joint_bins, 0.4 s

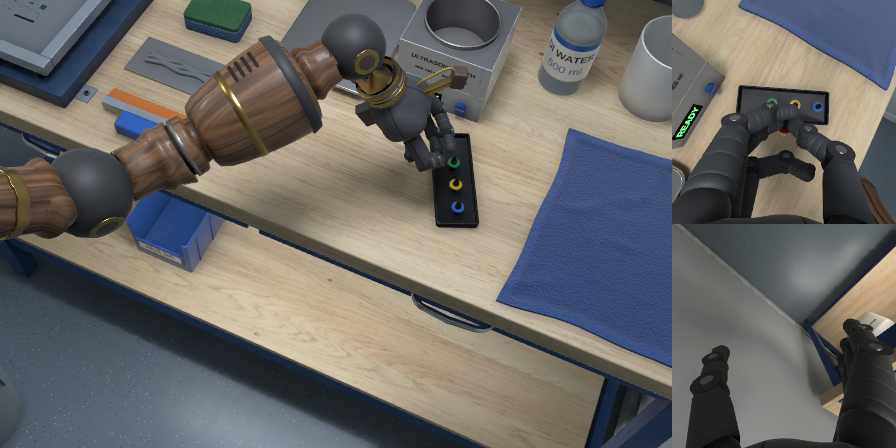R joints 53 0 61 0 -114 -90, 698 -237 135, 0 0 -100, 0 100 0, 126, tips 0 -75 145, 23 74 147, 0 74 147, -23 74 147. L joints 42 18 63 29 -77 61, 769 358 77, 50 -18 -85, -35 -94 0, 4, tips 0 13 145, 23 5 136, 0 -8 147, -23 23 103. Torso joints 837. Camera 375 -205 976, 21 47 -86, 93 -35 4

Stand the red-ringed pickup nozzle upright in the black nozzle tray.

127 128 130 128 127 128 255 128 128 128 128 128 128 128 128 128 128 128 128 108 145 119 200 206 87 0 128 128 128 128 128 128 128 128 128 128 128 128 128
